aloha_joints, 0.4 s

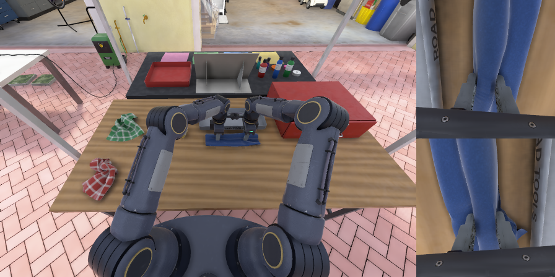R joints 5 55 9 71 -32 59 -72, 592 -209 27, 0 0 -100, 100 0 0, 26. L joints -23 73 4 51 -25 67 -53, 591 -55 29, 0 0 -100, -100 0 0, 25. Torso joints 466. Base. Head 0 52. Camera 50 -1 693, 62 0 -79, 0 -100 0
[-0.407, 1.269, 0.074, 0.888, -0.428, 1.172, -0.930, 0.23, 0.088, 0.952, 0.153, 1.240, -0.561, 1.026, -1.255, 0.24, 0.466, 0.000, 0.000, 0.000, -0.001, 0.900]

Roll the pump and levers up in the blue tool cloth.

[-0.425, 1.197, 0.070, 1.050, -0.430, 1.096, -0.876, 0.16, 0.091, 0.881, 0.144, 1.387, -0.571, 0.956, -1.217, 0.19, 0.466, 0.000, 0.000, 0.000, -0.001, 0.900]
